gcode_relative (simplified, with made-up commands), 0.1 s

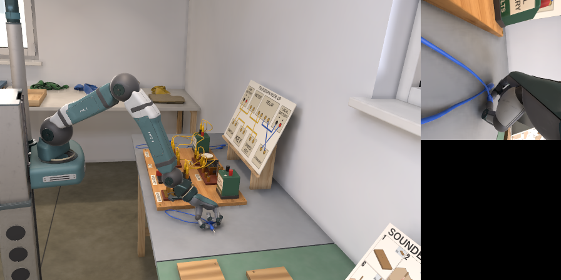R 549 -389 3, 3 -61 -79, 100 2 3, 1, tips 18 36 106, 18 60 107, 6 44 63. Base. Camera 38 -1443 755, 39 86 -33, 92 -39 7

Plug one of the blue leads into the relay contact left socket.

G91 G1 X0.0 Y0.0 Z0.0 A0.0 B0.0 C0.0 S0.0
